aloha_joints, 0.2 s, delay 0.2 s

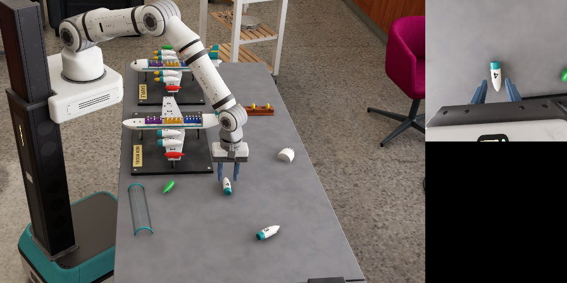R joints 78 63 73 0 44 -130, 196 -642 47, 0 0 -100, -79 61 0, 40. Torso joints 592. Base. Camera -779 -1566 1073, 58 60 -55, 74 -67 5
[1.362, 1.097, 1.281, -0.003, 0.766, -2.274, 0.36, 0.592, 0.000, 0.000, 0.000]

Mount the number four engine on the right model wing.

[1.363, 1.144, 1.262, -0.003, 0.737, -2.274, 0.36, 0.592, 0.000, 0.000, 0.000]
